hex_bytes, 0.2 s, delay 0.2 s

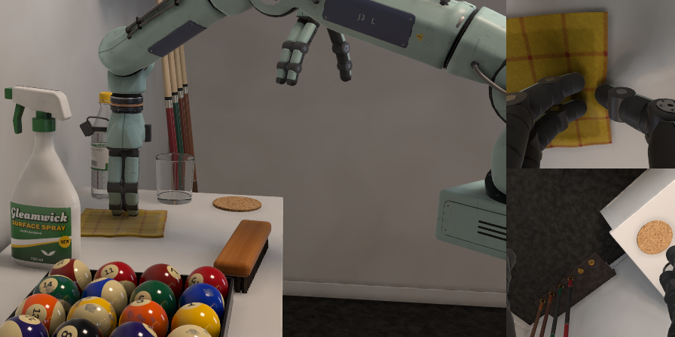R 141 137 1541, 0 100 0, -74 0 -68, 152, tips 0 -92 177, 15 90 178, -15 90 178. L -224 379 1335, 0 100 0, -5 0 100, 9, tips 0 16 176, 15 -15 178, -15 -15 178. Camera 403, 1 22 98, 100 -4 0

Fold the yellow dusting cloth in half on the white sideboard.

8007FF800800800800000800800800800800800800800800800801800800800800FFF8007DD80080080D7FF80080F80A
